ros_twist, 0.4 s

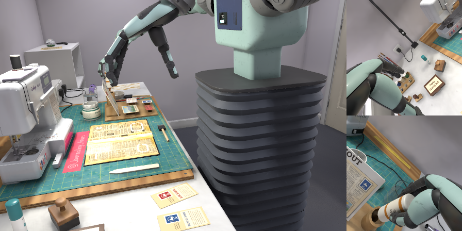R 492 -528 158, 1 9 -100, 100 1 1, 25, tips 13 18 104, 18 55 106, 4 56 105. L 402 390 330, 0 0 -100, -100 0 0, 81, tips 13 10 103, 18 -89 104, 3 -89 105. Base. Camera 446 818 416, -19 -92 -35, -97 22 -4

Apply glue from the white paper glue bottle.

right_twist: {linear: {x: 0.000, y: 0.003, z: -0.051}, angular: {x: 0.06, y: 0.01, z: 0.00}}
right_gripper: {position: 0.010}
right_thumb: {thumb_x: 0.000, thumb_y: 0.000, thumb_z: 0.000}
right_index: {index_x: 0.000, index_y: 0.000, index_z: 0.000}
right_middle: {middle_x: 0.000, middle_y: 0.000, middle_z: 0.000}
left_twist: {linear: {x: 0.000, y: -0.001, z: 0.000}, angular: {x: 0.00, y: 0.00, z: 0.00}}
left_gripper: {position: 0.081}
left_thumb: {thumb_x: 0.000, thumb_y: 0.000, thumb_z: 0.000}
left_index: {index_x: 0.000, index_y: 0.000, index_z: 0.000}
left_middle: {middle_x: 0.000, middle_y: 0.000, middle_z: 0.000}
cmd_vel: {linear: {x: 0.000, y: 0.000}, angular: {z: 0.000}}
